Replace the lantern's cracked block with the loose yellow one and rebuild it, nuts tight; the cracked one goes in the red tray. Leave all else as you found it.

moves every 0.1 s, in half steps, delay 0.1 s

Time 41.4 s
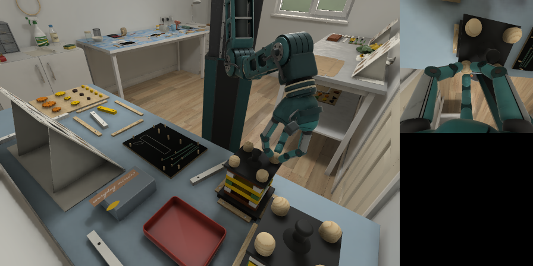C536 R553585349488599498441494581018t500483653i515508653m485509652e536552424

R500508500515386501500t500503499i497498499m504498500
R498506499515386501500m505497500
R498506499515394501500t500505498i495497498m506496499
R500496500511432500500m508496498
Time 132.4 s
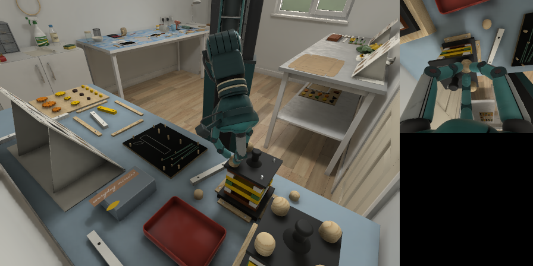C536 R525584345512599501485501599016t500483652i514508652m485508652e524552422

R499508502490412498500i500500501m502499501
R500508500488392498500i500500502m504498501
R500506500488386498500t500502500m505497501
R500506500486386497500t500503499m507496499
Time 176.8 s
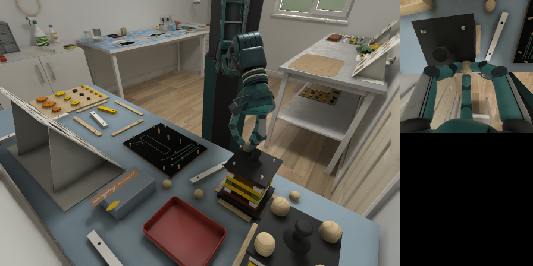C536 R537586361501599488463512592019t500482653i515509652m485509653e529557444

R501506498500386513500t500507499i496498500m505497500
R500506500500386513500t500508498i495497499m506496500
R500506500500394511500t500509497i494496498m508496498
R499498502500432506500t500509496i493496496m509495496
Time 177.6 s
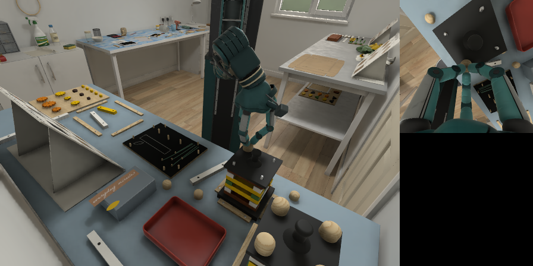C536 R537584361501599488401503514008t500489651i511506652m488507653e526555431

R502500501500610487500t500482504m494504499
R503500499500610487500t500494502i502501501m497502501
R501500498500602487500t500503500m500500502
R501498498498564493500t500508499
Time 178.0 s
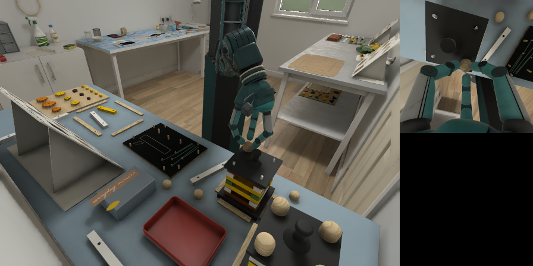C536 R537584361501599489441510580022t500477654i516509653m485509651e529557442

R500498500497524497500t500506499i499499500
Rt500503499
hold
R502502501
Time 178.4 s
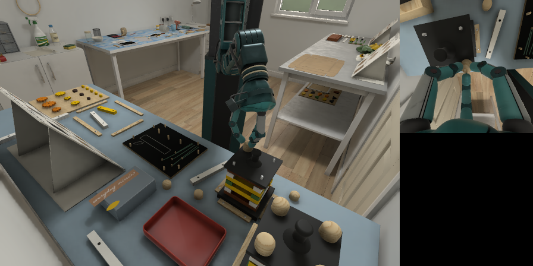C536 R537584361502599487477513596016t500484653i514508653m486508653e530557445

R503510499
R501518498501492503500
R500514500500454506500
R499510502500412511500i499499499
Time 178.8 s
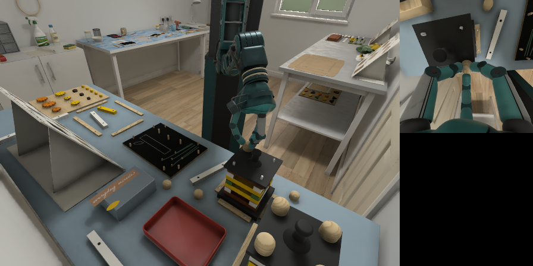C536 R537585361501599488474512596016t500484653i515508653m486508653e530557445

R498510499500392513500i498499498m501499499
R499508497500388513500t500504499i497498498m502499499
R501508498500386513500t500505498i496498498m504498498
R500506500500394513500t500507498i495497499m505497498
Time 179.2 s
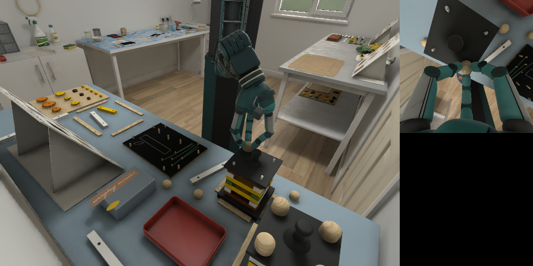C536 R537586361501599487417508555018t500482653i515508652m485509653e528556438

R499496502502434507500t500507498m507496497
R499488502504482501500
R499490502502540494500t500500499i499500500m501499500
R499496502502586490500t500497500
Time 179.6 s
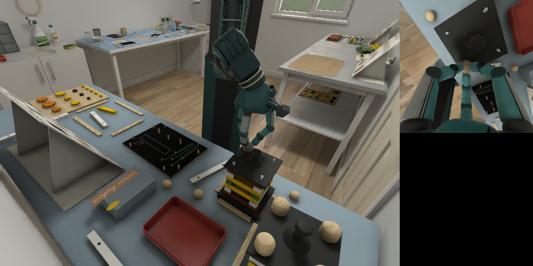C536 R537585361501599487400503509014t500485653i514508653m487508652e526554430

R499498502502608488500m496502502
R499498502500610487500t500498501m498501501
R500500500500610487500
R501502498500604487500
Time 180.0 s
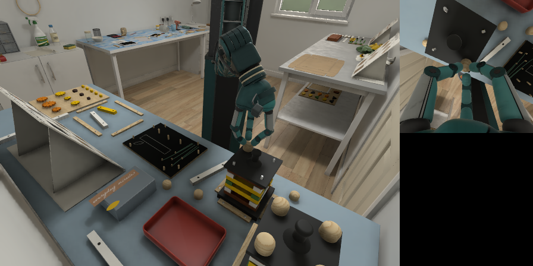C536 R537584361501599489433509573016t500483652i513508653m486508653e528557440

R501508496498564493500t500501500
R501516496498514499500
R500514500500458506500m501500500
R499510502500414511500m502499499
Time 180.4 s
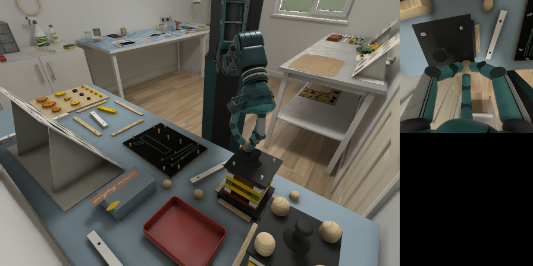C536 R537585361502599488475512596016t500484653i513508653m486508653e530557445

R500510500500392513500t500502499
R501510498500386513500t500504499i500500499m504498498
R500508500500386513500t500505498m505497498
R500506500500392513500t500506499i498499499m506497498
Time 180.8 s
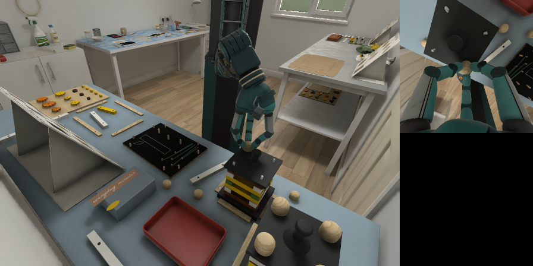C536 R537585361501599488423509564018t500483653i514508653m485509653e528556438

R500498500500432506500t500506498i497498499m507496498
R499488502502480501500
R499490502502540494500
R499496502502586490500t500498500i500500501m498501500
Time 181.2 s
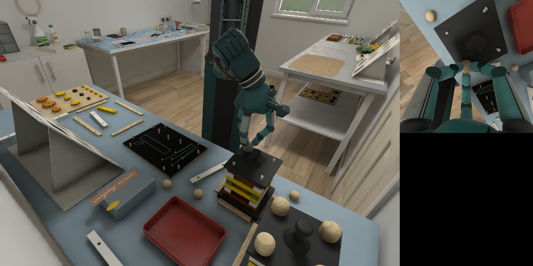C536 R537584361501599488401503510013t500486652i514508652m488507652e526554430

R499498502500606487500m495503501
R502500501501610485500
R503500499501610485500m498501501
R501502498500602487500
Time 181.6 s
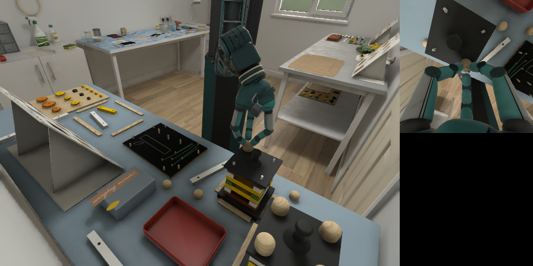C536 R537584361502599489433510574016t500484652i514508653m485509653e528557440

R501510498498564493500m502499499
R501516498498516499500m501499499
R500514500500458506500i500500499
R499510502500412511500t500501500m502499500
